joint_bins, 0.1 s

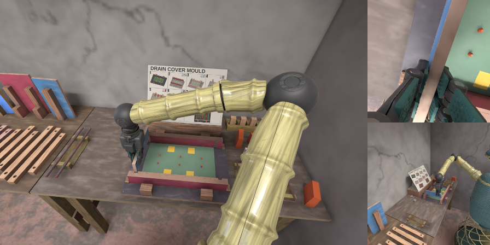R joints 122 30 64 122 -70 -69 86, 568 -10 882, -1 1 -100, -7 -100 -1, 13. Torso joints 488. Base. Camera 117 -199 1492, 75 -1 -67, 1 -100 3

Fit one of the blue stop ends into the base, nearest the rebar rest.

128 128 127 128 127 129 128 18 128 128 128 128
